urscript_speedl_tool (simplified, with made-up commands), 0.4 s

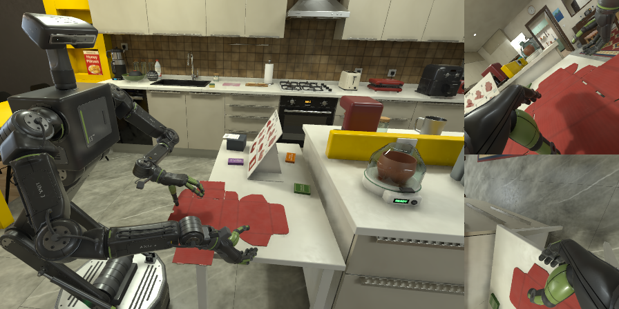R 69 581 589, 65 17 74, 31 83 -46, 57, tips 15 11 124, 21 82 125, 4 83 125, -12 84 122, -27 85 109. L -165 601 831, 46 89 -3, -89 46 5, 96, tips 15 12 123, 21 -106 124, 4 -107 125, -13 -107 122, -28 -104 102. Base. Camera 1394, 1 43 90, 100 -2 0

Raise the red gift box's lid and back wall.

right: speedl(in_tool([-0.015, -0.001, 0.072, 0.00, 0.00, 0.00]), a=5)
right: rq_move(102)
right: set_thumb([0.000, 0.000, 0.000])
right: set_index([0.000, 0.000, 0.000])
right: set_middle([0.000, 0.000, 0.000])
right: set_ring([0.000, 0.000, 0.000])
right: set_little([0.000, 0.000, 0.000])
left: speedl(in_tool([0.001, 0.032, 0.060, 0.00, 0.00, 0.00]), a=5)
left: rq_move(0)
left: set_thumb([0.000, 0.000, 0.000])
left: set_index([0.000, 0.000, 0.000])
left: set_middle([0.000, 0.000, 0.000])
left: set_ring([0.000, 0.000, 0.000])
left: set_little([0.000, 0.000, 0.000])
set_base([0.000, 0.000, 0.000])
